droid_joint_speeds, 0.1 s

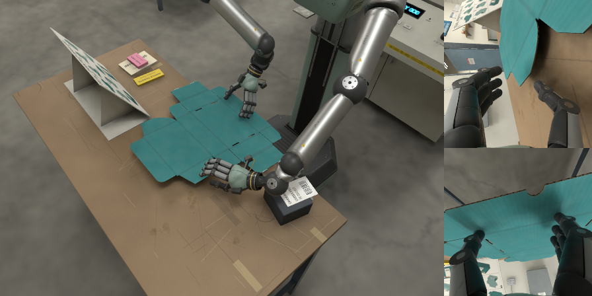R joints 77 6 -124 110 -72 -58 118, 444 -33 18, 58 1 -81, 12 99 10, 120, tips 0 -70 145, 23 68 147, 0 68 147, -23 68 147. L joints 58 26 -85 27 -13 53 51, 761 202 64, 47 -81 -35, -17 31 -94, 56, tips 0 37 145, 23 -36 147, 0 -36 147, -23 -36 147. Torso joints 795. Base. Camera 1143 722 1053, -39 -47 -79, -78 63 1

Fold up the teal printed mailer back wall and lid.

[0.00, 0.01, 0.00, 0.00, 0.01, 0.00, -0.01, 0.05, 0.000, 0.000, 0.000, 0.000, 0.000, 0.000, 0.000, 0.000, 0.000, 0.000, 0.000, 0.000, 0.01, -0.10, 0.04, 0.09, -0.02, -0.19, 0.00, 0.56, 0.000, 0.000, 0.000, 0.000, 0.000, 0.000, 0.000, 0.000, 0.000, 0.000, 0.000, 0.000, 0.000, 0.000, 0.000, 0.00]
